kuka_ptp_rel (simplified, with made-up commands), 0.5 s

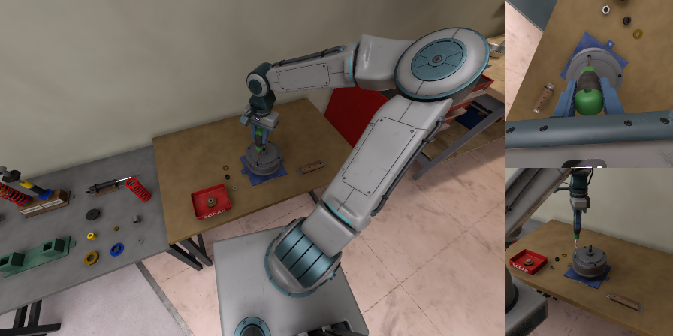R joints 61 42 82 119 -47 63 86, 470 2 272, 0 1 -100, 68 74 1, 31. Torso joints 597. Base. Head -12 55. Camera -8 134 797, 55 -12 -82, -22 -98 0

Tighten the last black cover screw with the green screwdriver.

PTP_REL {A1 -6.05, A2 -11.50, A3 -12.87, A4 -0.06, A5 12.92, A6 -7.88, A7 48.20}
GRIP(21.6)
